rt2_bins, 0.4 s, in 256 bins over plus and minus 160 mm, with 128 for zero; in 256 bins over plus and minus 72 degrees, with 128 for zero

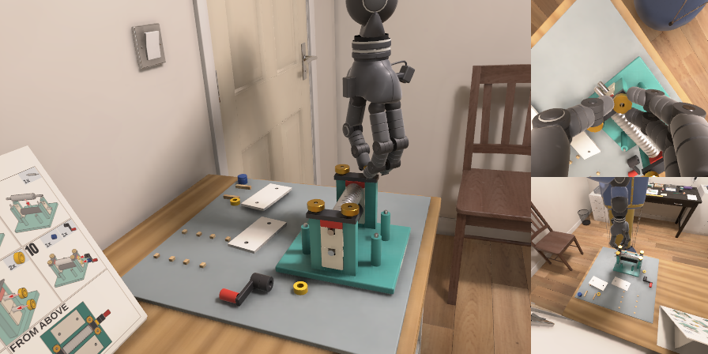R 643 -97 149, 0 0 -100, -42 91 0, 15, tips 0 -19 177, 15 19 178, -15 19 178. Camera 778 612 429, 7 -92 -38, -100 -4 -8

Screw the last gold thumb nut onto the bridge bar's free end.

0 126 128 128 128 128 54 254 128 128 128 128 128 128 128 128 128
